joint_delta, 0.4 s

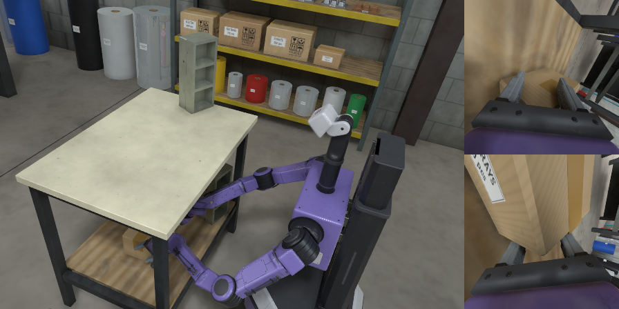R joints 62 -1 95 45 6 53 -35, 715 14 72, 74 5 -67, 67 4 74, 65. L joints 44 34 122 74 4 52 128, 703 240 73, 74 2 -67, 67 4 75, 66. Torso joints 289. Camera 42 1116 1366, 27 -78 -57, -92 -38 8

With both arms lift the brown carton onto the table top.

R488488522487483495493500 L496493503497499494496499 T532
